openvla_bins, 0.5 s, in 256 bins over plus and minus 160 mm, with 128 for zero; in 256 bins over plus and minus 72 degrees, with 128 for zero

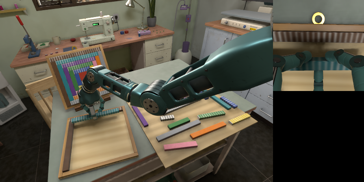R -205 112 735, 7 79 60, 97 10 -24, 31, tips 0 -23 151, 20 12 151, -21 12 152. Base. Camera 583, -7 -80 -60

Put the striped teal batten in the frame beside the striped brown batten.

129 139 137 128 130 130 28 128 128 128 128 128 128 128 128 128 128 128 128
